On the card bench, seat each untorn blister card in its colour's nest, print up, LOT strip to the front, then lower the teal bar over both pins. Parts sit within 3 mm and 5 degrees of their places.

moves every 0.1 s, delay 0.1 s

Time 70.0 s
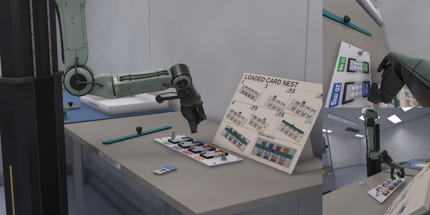C510 R532598684531595497516498599024t522526629i522586630m508553589r487548580e429543644

R477499525502515493500
R478500521502513493500
R480500517501511494500
R483499515501509495500
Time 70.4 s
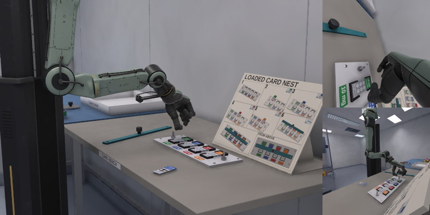C510 R522597695538592489538495592024t522526629i522586630m508553589r487548580e414541637

R484499514502508496500
R485500512502507496500
R485500511501507496500
R485500511500507497500
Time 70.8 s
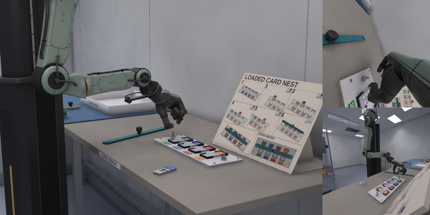C510 R514597701542589485551490585024t522526629i522586630m508553589r487548580e411540627

R484500511500507498500
R484500511500507499500
R482500513500509499500
R479499514499510499500
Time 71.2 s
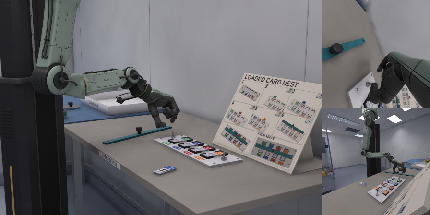C510 R507597706543588480560489579024t522526629i522586630m508553589r487548580e416540623

R477499515497511500500
R475500515496513502500
R472500516494515503500
R470500518493516503500
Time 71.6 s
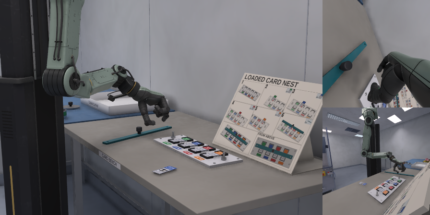C510 R496596712538587468574492567024t522526629i522587630m508553589r487548580e425542628

R468500518492515502500
R469500518492515501500
R474501515494513501500
R483505509496508501500
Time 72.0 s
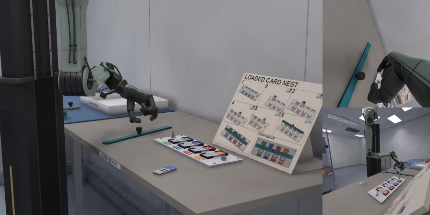C510 R482596719529583452587498549024t522526629i522587630m508553589r487548580e431543644

R491507504498504501500
hold
hold
hold
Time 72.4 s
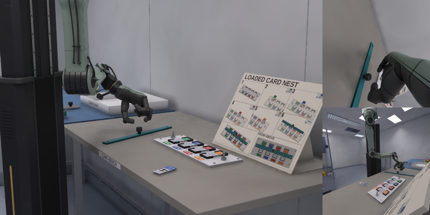C510 R478597720526582449590499544024t522526629i522587630m508553589r487548580e431543647

hold
R500506500
R500511500500500501500
R500516500
